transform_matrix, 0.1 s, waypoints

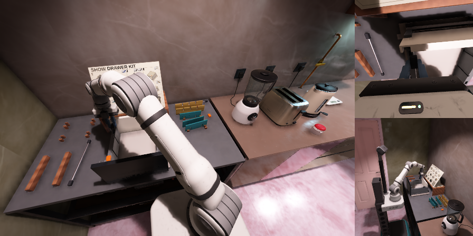R 555 393 185, -16 1 -99, 0 -100 -1, 19. Base. Camera 3 134 738, 68 -15 -71, -21 -98 0
matrix: 0.987 -0.004 -0.158 0.555 -0.003 -1.000 0.006 0.393 -0.158 -0.005 -0.987 0.185; gripper: 0.019
base: 0.000 0.000 0.000

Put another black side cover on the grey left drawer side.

matrix: 0.988 -0.030 -0.153 0.556 -0.024 -0.999 0.041 0.400 -0.154 -0.037 -0.987 0.173; gripper: 0.000
